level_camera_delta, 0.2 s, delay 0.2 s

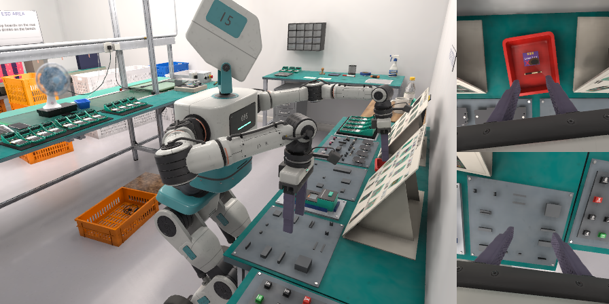R 164 501 719, 0 100 1, -51 0 -86, 80. L 633 535 1201, 17 98 -7, -40 0 -92, 54. Base. Camera 1361, -1 39 92, 100 3 0

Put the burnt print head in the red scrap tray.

R500499500500500500500 L432461542500500501526 B500500500
